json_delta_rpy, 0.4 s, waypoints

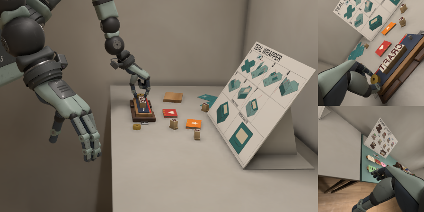R 483 -380 175, 0 0 -100, 94 -34 0, 81, tips 13 -10 103, 18 89 104, 3 90 105, -11 90 102. L 421 379 45, -1 0 -100, -96 -27 1, 11, tips 15 -23 104, 13 -57 105, 5 -37 59, -8 -35 52. Base. Camera 738 -972 461, -17 93 -31, 98 19 4

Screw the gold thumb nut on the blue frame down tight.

{"right": {"position": {"x": 0.1, "y": -0.2, "z": -0.1}}, "left": {"position": {"x": -0.1, "y": -0.1, "z": 0.1}, "grip": 0.00, "thumb": {"thumb_x": -3.7, "thumb_y": -13.7, "thumb_z": -4.0}, "index": {"index_x": 3.3, "index_y": 15.1, "index_z": -3.9}, "middle": {"middle_x": 0.0, "middle_y": 0.0, "middle_z": 0.1}, "ring": {"ring_x": 0.0, "ring_y": 0.0, "ring_z": 0.1}}}
